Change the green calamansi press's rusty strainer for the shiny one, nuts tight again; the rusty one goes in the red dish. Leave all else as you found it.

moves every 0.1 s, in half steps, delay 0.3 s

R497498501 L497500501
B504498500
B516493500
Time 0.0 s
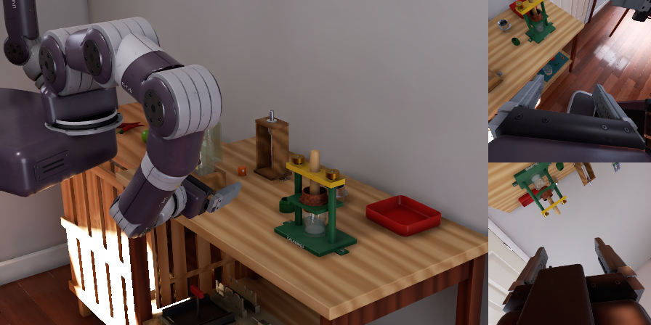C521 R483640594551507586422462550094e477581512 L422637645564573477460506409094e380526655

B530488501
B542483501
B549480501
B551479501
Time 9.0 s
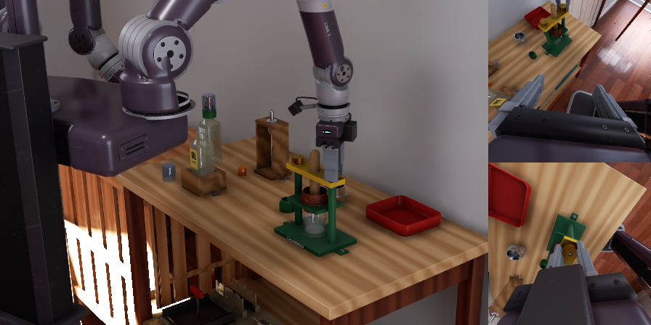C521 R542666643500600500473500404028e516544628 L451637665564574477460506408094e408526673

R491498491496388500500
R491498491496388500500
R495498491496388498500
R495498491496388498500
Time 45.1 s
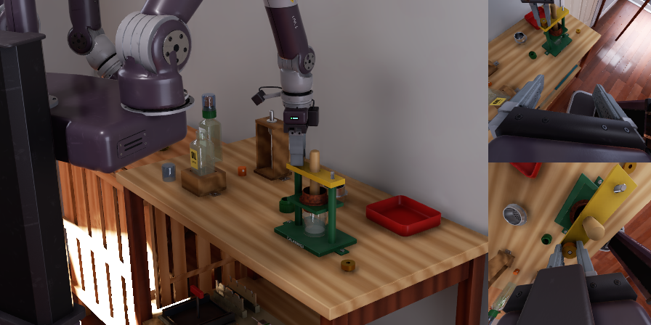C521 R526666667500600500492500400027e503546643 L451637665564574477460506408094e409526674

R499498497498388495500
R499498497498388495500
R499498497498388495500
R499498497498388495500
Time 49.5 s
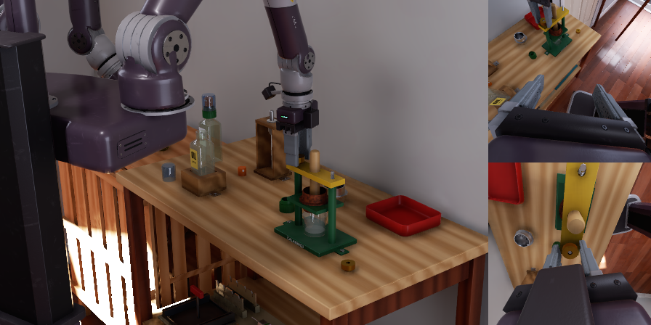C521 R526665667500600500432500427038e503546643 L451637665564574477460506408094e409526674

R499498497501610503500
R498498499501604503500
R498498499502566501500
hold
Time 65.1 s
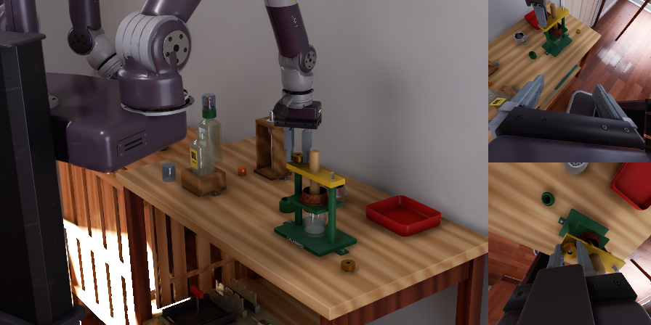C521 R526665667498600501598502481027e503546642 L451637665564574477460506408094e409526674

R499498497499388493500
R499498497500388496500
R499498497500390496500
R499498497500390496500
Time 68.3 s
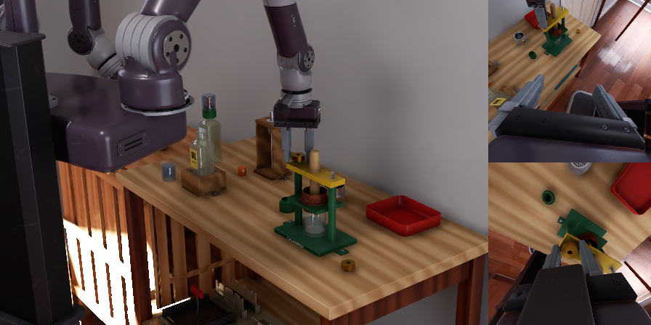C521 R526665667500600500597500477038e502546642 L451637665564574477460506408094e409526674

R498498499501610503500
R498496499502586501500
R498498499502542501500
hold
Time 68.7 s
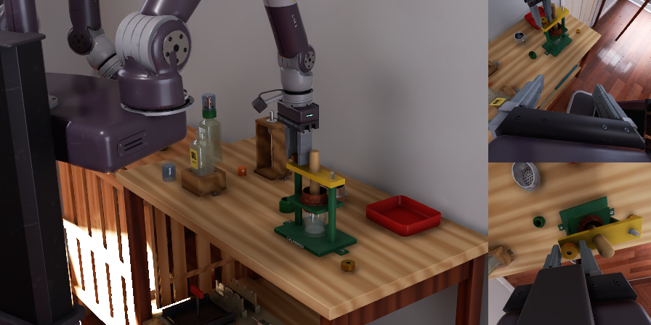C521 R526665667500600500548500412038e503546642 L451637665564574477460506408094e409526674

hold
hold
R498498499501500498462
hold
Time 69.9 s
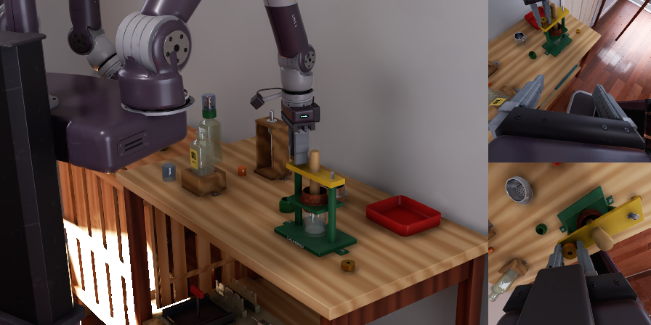C521 R526665667500600500534500406028e502546642 L451637665564574477460506408094e409526674

R499498497497388497500
R499498497497390497500
R499498497497388497500
R499498497500388496500
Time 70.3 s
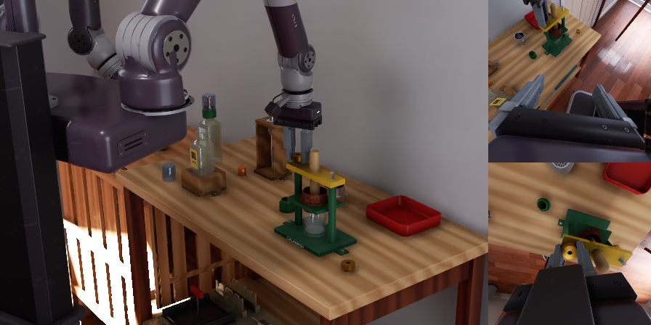C521 R526665667499600500592501461028e502546642 L451637665564574477460506408094e409526674

R499498497500388496500
R499498497500388496500
R499498497500390496500
R499496497499390497500
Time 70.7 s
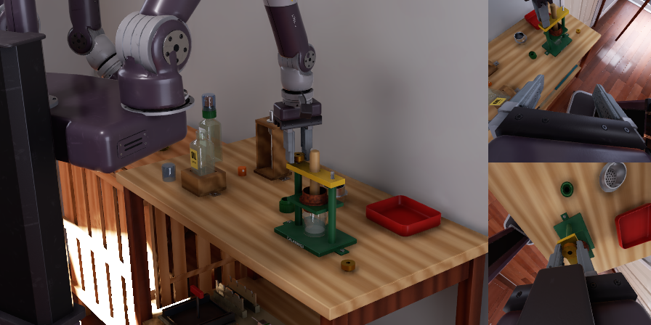C521 R526665667499600500590501543028e502546642 L451637665564574477460506408094e409526674

R499494497499390497500
R501492498499390497500
R498494499499390497500e503492503 Le498500499
R498494499499388497500
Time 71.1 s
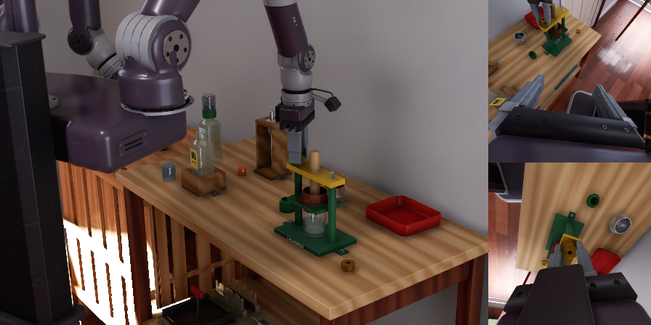C521 R526664667500600499529501596027e502546642 L451637665564574477460506408094e409526674

R499494497499414497500
R500496500501456498500
hold
hold
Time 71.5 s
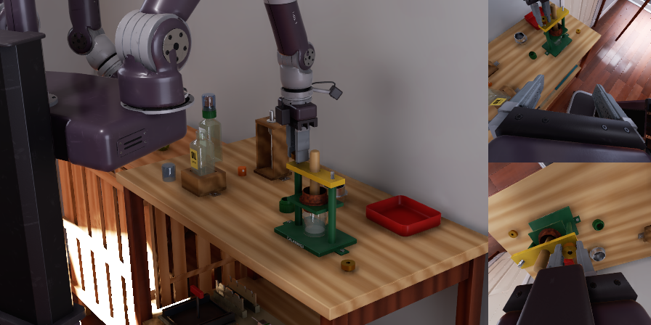C521 R526664667500600499458500591027e503545642 L451637665564573477460506408094e409526674

hold
R499488497
R498478499
R496466498500502500500
R490462498500508500500
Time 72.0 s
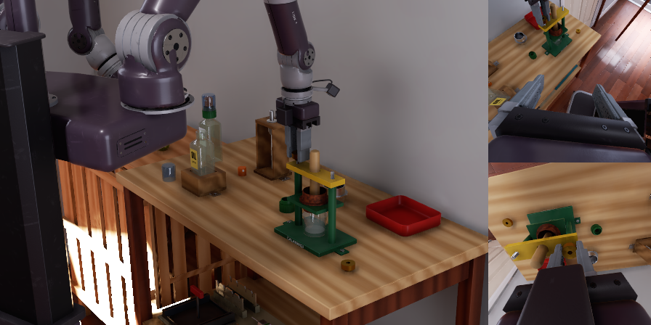C521 R526663667500600500442500581027e502544642 L451637665564574477460506408094e409526674

R463482505499540502500
R432512513501574503500
R419532518501592503500
R422538517501596503500
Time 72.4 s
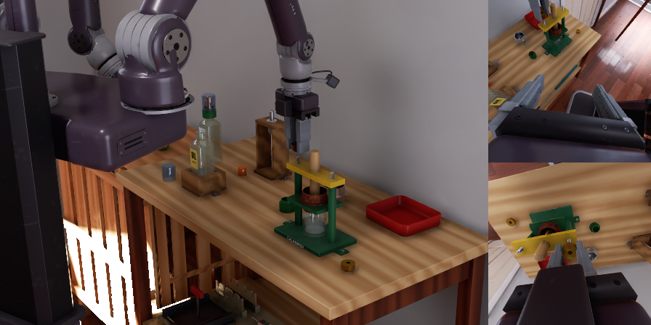C521 R525657667500600500444500583027e501539641 L451637665564574477460506408094e409526674

R434546514503598503500
R447554509503598503500
R461560504503598503500
R472564503501598503500
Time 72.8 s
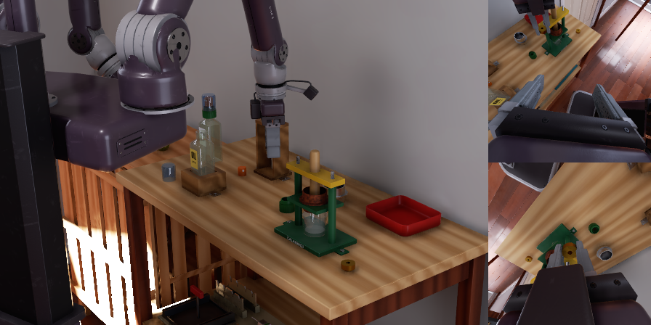C521 R510663670500600499504501600027e493542646 L451637665564574477460506408094e409526674

R479570503501600503500
R486574502502600501500
R491572500502598501500
R491572500504598502500
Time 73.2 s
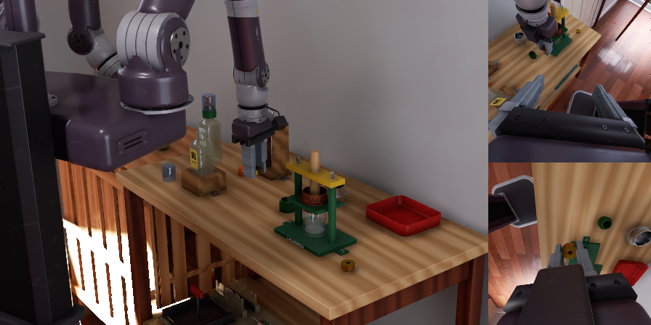C521 R502676672500600499570501572027e490552653 L451637665564574477460506408094e409526674

R491574500504598502500
R494572499502594501500
R496558500502564501500
R496540498502532501500
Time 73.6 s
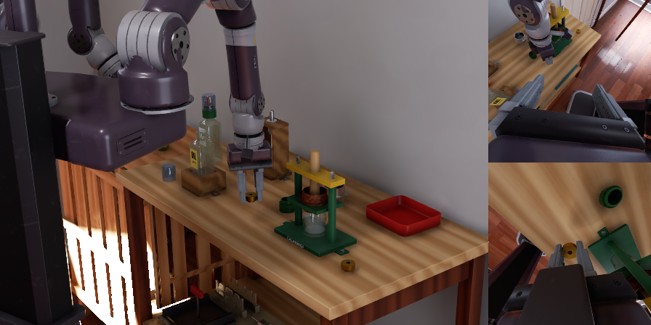C521 R499692673500600499600500505027e490567657 L451637665564574477460506408094e409526674

R498522499502512501500
R500510500502504501515
R500506500500500500500
hold
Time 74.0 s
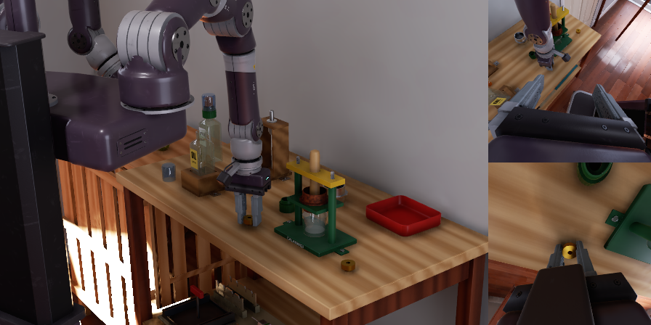C521 R498705673500600500591500459027e490580659 L451637665564574477460506408094e409526674

hold
hold
hold
R500492500
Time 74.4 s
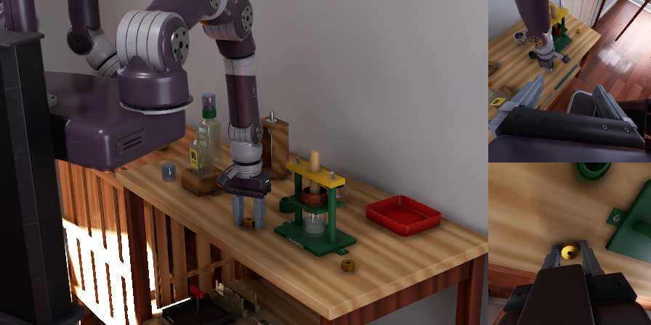C521 R498706673500600499590500456042e490581659 L450637665564573477460506408094e409526674

R500478500
R499456497
R499438497503500499500
R505426494503502497500
R511414490506504496500
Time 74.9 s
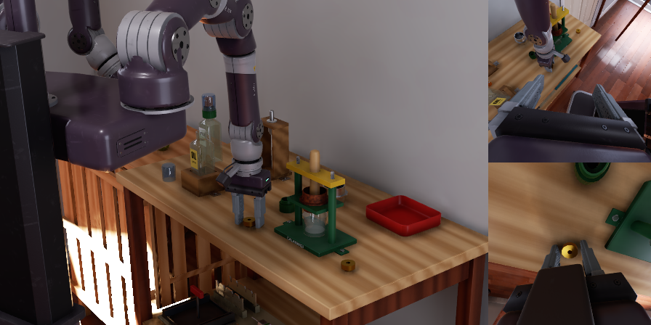C521 R498705673500600499590500456042e490579659 L451637665564574477460506408094e409526674

R517406488509506495500
R519404487511508496500
R525400485511510494500
R528400482511510494500
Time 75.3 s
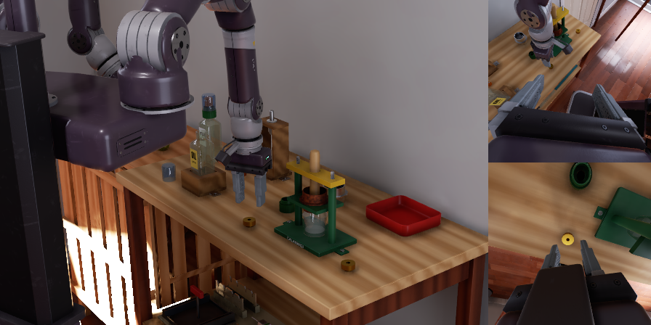C521 R500689672502600503589500455042e490563656 L450637665564573477460506408094e409526674

R538408476511514494500
R550414468512518492500
R564428457513522491500
R574444449511526490500
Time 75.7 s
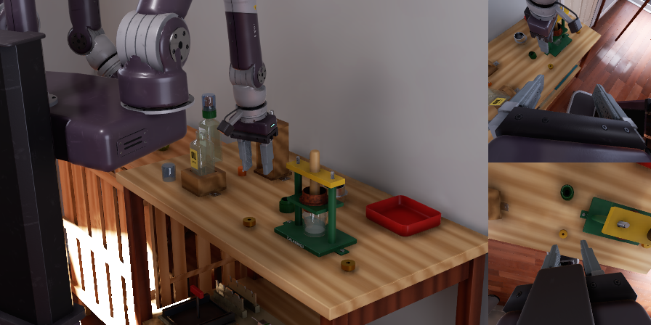C521 R504668670507599512586500449042e490544647 L451637665564573477460506408094e409526674

R582464446510528489500
R582478446509530491500
R565490455506524492500
R538496469503514495500
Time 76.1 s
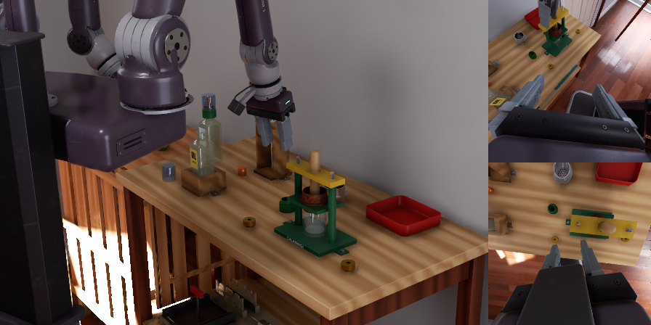C521 R517653662516597519577500436042e493531634 L450637665564573477460506408094e409526674

R518498484502506496500
R505498494
hold
hold
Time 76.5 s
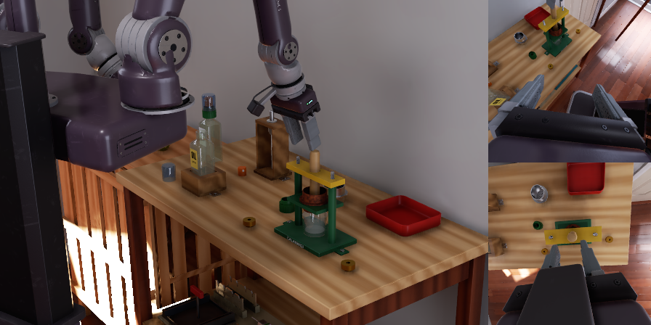C521 R530651653524595521565500424042e498530627 L451637665564574477460506408094e409526674

R502508501
R506522505
R511538510
R515548511
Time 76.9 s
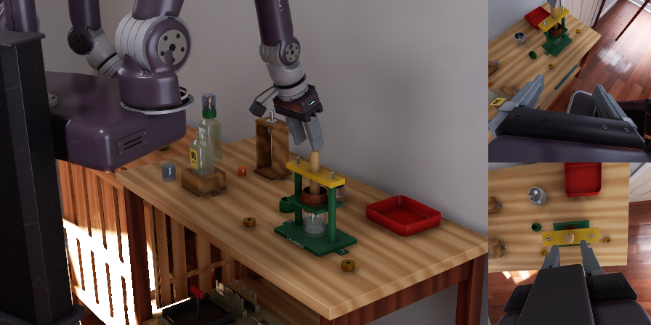C521 R531651653525595521564500424042e499530627 L451637665564574477460506408094e409526674

R513540510
R507530508
R503516503
R500508500
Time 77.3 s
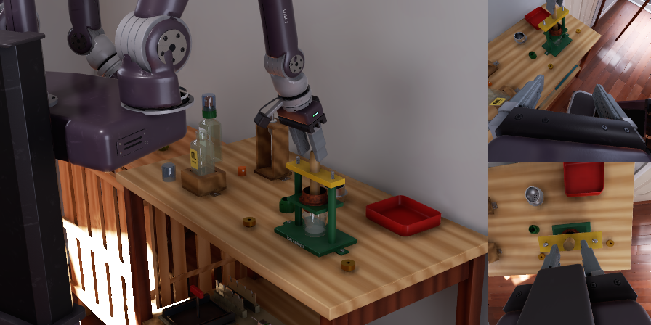C521 R533658655525595521564500424042e503537630 L451637665564574477460506408094e409526674

R498502499
hold
hold
R498498499500500500460
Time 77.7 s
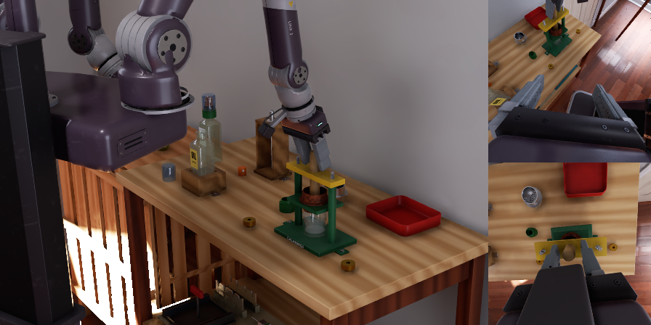C521 R535663656525595521565500424042e505541632 L451637665564574477460506408094e409526674

R498498499500500500460
R498498499500500500475
hold
hold
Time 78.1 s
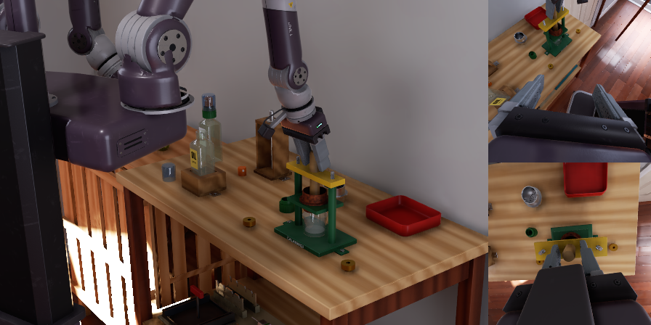C521 R535664656525595521564500424040e505542632 L451637665564574477460506408094e409526674

hold
R498486499
R498470499
R496450498
R496438498
R496442498
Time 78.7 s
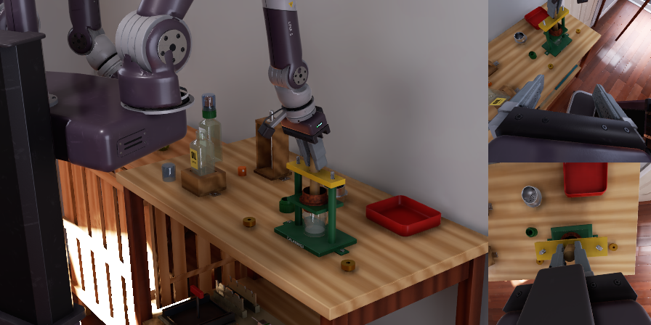C521 R535663656525595521564500424021e505541632 L451637665564574477460506408094e409526674

R498454499
R498462499
R500462500
R498462499
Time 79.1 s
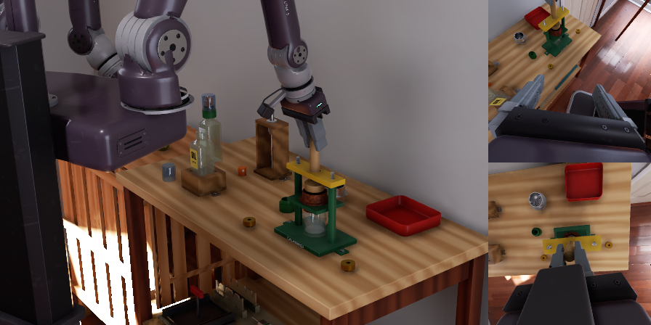C521 R535653656525595521564500424021e500532628 L451637665564574477460506408094e409526674

R496466498e480482482 Le502500501
R496474498e484488486
R498482499e491492491
R500490500e497494497
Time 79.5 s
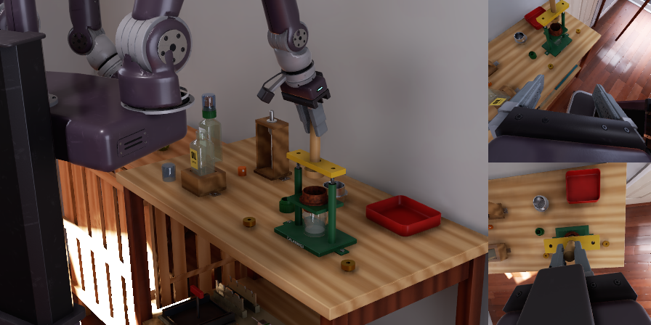C521 R535645656525595521565500424021e497526625 L451637665564574477460506408094e409526674

Re501498498
hold
hold
R487490490
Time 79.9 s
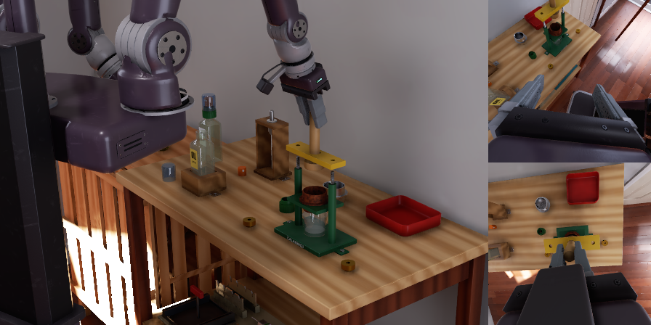C521 R535640656525595521564500424021e494524623 L451637665564574477460506408094e409526674

R475480477
R458474463e475470477
R447480453e475468477 Le497500497
R448510454e494488495 Le494502495
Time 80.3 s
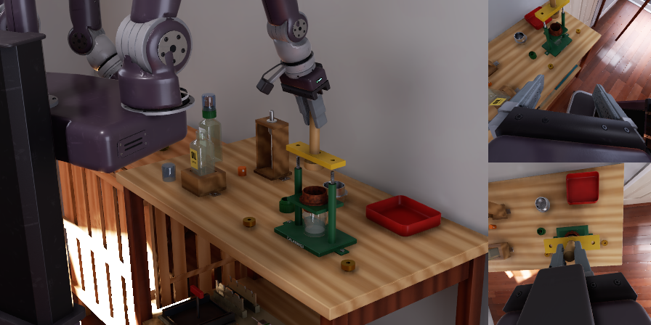C521 R534640655525595521564500424021e494523623 L451637665564574477460506408094e409526674

R457546460e514520513
R469570472e531546528
R480580482e541560535
R484584486 Le505498504
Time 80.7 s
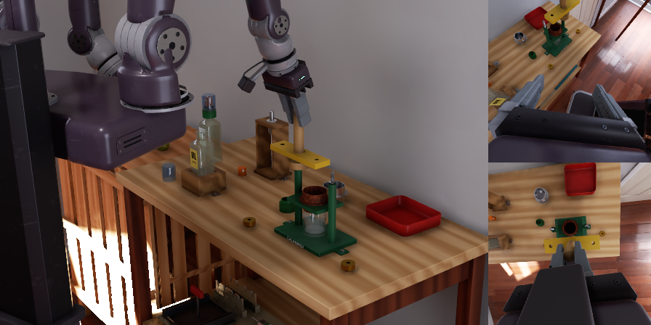C521 R524637647525595521565500424021e490518619 L450637664564573477460506408094e408526674

R486582487
R486582487
R488582488
R488582488
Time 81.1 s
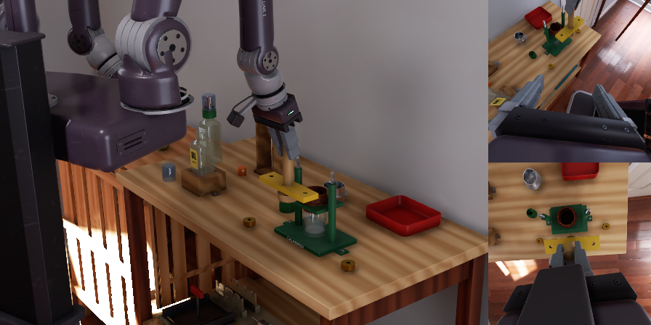C521 R519652643524595521565500424021e498530626 L451637665564574477460506408094e408526673

R487574490
R490556493
R495534497
R496518498
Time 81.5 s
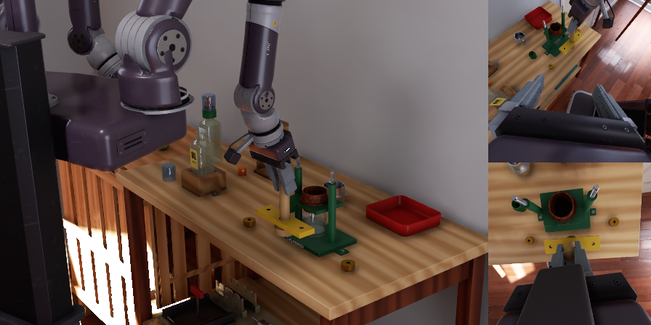C521 R517673640524595521564500424021e505548632 L451637665564574477460506408094e409526674

R496508498500502500521
R499504497
hold
R500498500
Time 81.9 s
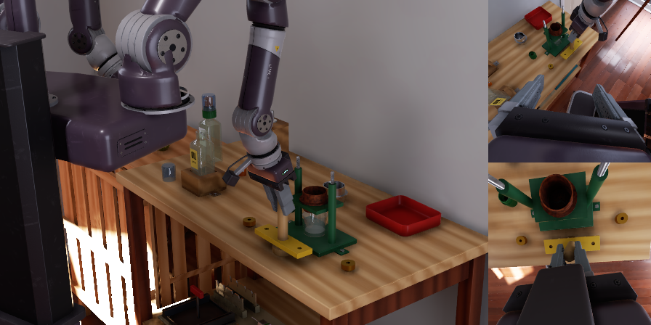C521 R516682640524595521564500424021e508558634 L451637665564574477460506408094e409526674

hold
hold
R495488496
R492476494
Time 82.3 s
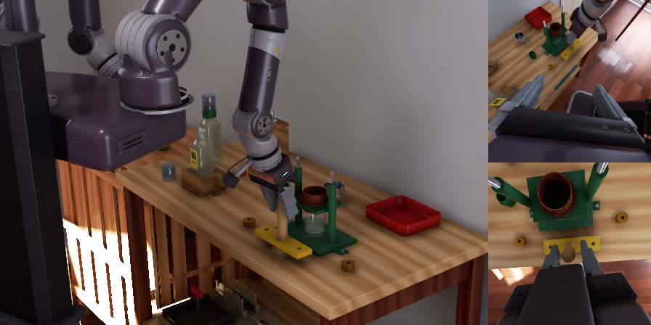C521 R516683639524595521564500423042e508559634 L451637665564574477460506408094e409526674

R490460493
R494448495501500498518
R516444514
R540446538501498498500
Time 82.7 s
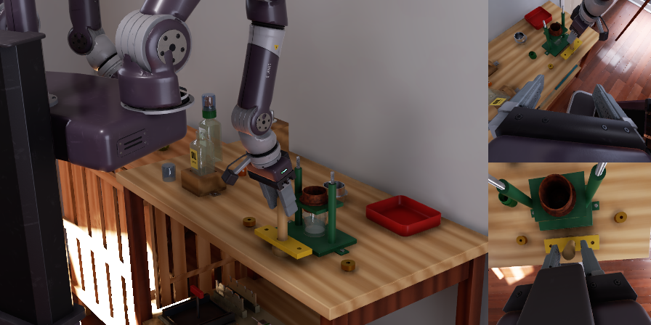C521 R515680639524595521564500423042e507556633 L451637665564574477460506408094e409526674

R552448549502498496500
R552450549503500497500
R539462536
R524476520501500498500
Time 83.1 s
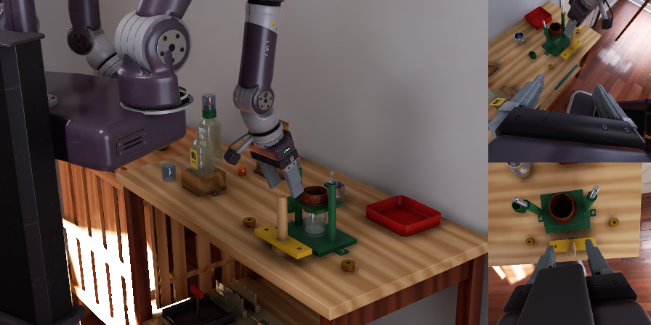C521 R519669642526594521564500423060e504545631 L450637664564573477460506408094e409526674

R509488509
R501494503
hold
hold
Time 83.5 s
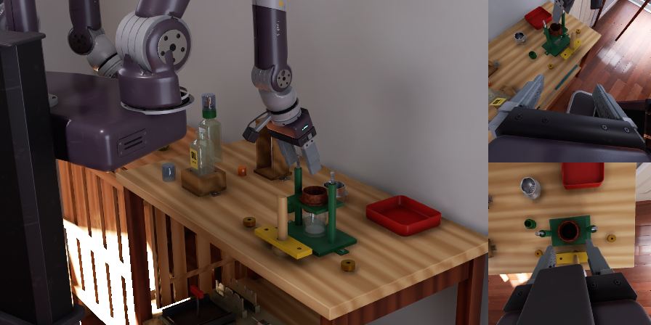C521 R527662650527594523564500423060e503538630 L451637665564574477460506408094e409526674

R501510503
R506524507
R510544511
R515558516
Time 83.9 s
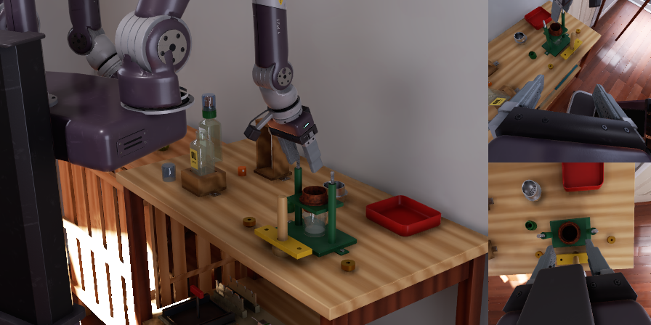C521 R528661651527593523564500423060e503538630 L451637665564574477460506408094e409526674

R515560516
R514554513
R511542510
R506528505
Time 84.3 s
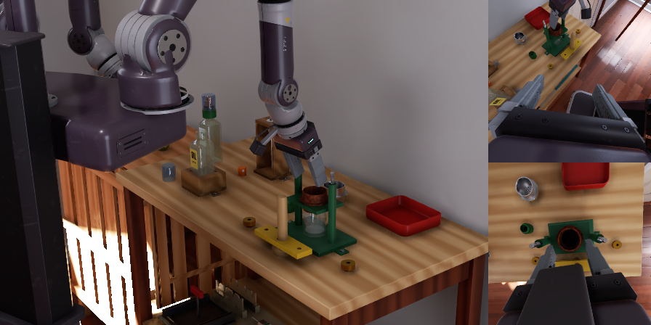C521 R531672654527594522564500423060e506547634 L451637665564574477460506408094e409526674

R503516503
R501508503
hold
R498500499
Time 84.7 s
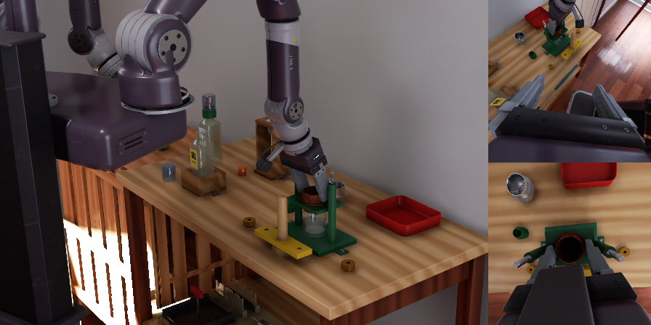C521 R534680656527594523564500423060e510557637 L451637665564574477460506408094e409526674

R496500498500498500460
R498498499500498500460
R499498497500500500460
R499498497500500500490
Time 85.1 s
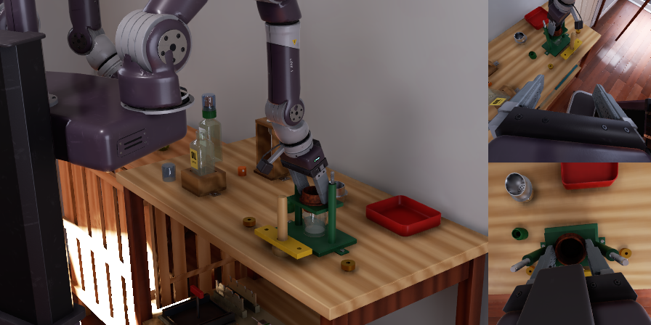C521 R534682656527593523564500424059e510558637 L451637665564574477460506408094e409526674

R498498499500500500490
R498498499500500500490
hold
hold
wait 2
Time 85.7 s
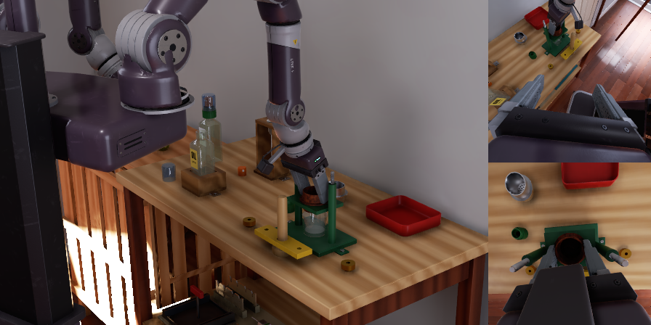C521 R534682656527594523565500424053e510558637 L451637665564574477460506408094e409526674

R496490498
R496480498
R498468499
R498458499
R498452499
R504452502500502500500
